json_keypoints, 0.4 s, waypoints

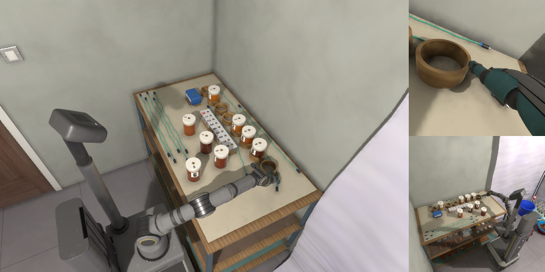R 699 31 23, 3 33 -94, 95 -29 -7, 19, tips 58 74 73, 26 100 97, 5 110 102. Base. Camera 71 -501 1187, 30 61 -73, 90 -44 0
{"arm": {"points": [695.7, -9.0, 136.4, 680.7, 36.7, 24.8, 717.7, 25.4, 22.0], "thumb": [57.6, 73.6, 72.6], "index": [25.8, 100.4, 97.1], "middle": [4.6, 109.6, 101.7]}, "base": [0.0, 0.0, 0.000]}

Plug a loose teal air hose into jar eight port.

{"arm": {"points": [670.6, 1.4, 136.7, 648.9, 17.7, 18.5, 683.5, 14.2, 16.8], "thumb": [58.2, 73.4, 72.8], "index": [25.9, 100.4, 96.7], "middle": [1.9, 100.7, 105.3]}, "base": [0.1, -0.2, 0.000]}
